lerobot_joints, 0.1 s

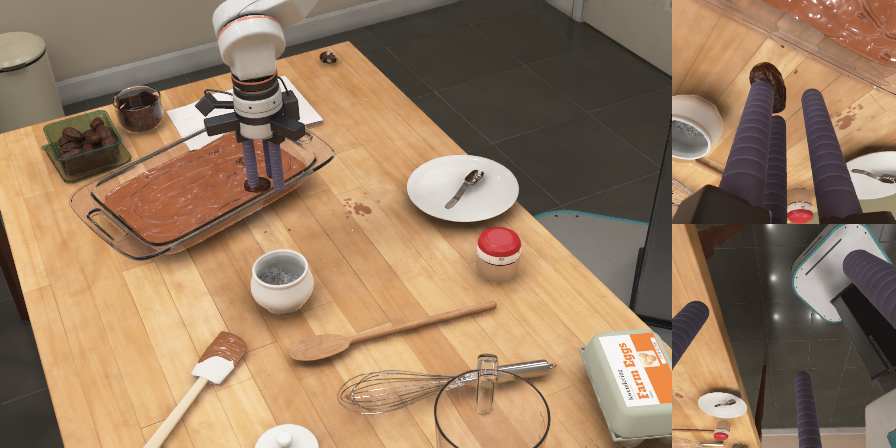R joints 124 21 77 113 92 94 -123, 434 41 252, 0 0 -100, 0 -100 0, 116. L joints 134 36 -37 69 25 -65 -26, 506 749 104, 0 0 -100, 17 -99 0, 28. Torso joints 786. Camera -8 1716 892, 30 -72 -63, -94 -35 -5
{"right_j1.pos": 124.2, "right_j2.pos": 20.9, "right_j3.pos": 76.8, "right_j4.pos": 113.1, "right_j5.pos": 91.5, "right_j6.pos": 93.8, "right_j7.pos": -122.8, "right_grip.pos": 100, "left_j1.pos": 133.6, "left_j2.pos": 36.1, "left_j3.pos": -36.6, "left_j4.pos": 68.5, "left_j5.pos": 24.8, "left_j6.pos": -65.2, "left_j7.pos": -25.7, "left_grip.pos": 24, "t1.pos": 786.1}

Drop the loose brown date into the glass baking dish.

{"right_j1.pos": 124.2, "right_j2.pos": 20.9, "right_j3.pos": 76.8, "right_j4.pos": 113.1, "right_j5.pos": 91.5, "right_j6.pos": 93.8, "right_j7.pos": -122.7, "right_grip.pos": 100, "left_j1.pos": 129.6, "left_j2.pos": 34.9, "left_j3.pos": -32.7, "left_j4.pos": 62.7, "left_j5.pos": 26.4, "left_j6.pos": -69.3, "left_j7.pos": -21.0, "left_grip.pos": 22, "t1.pos": 786.1}
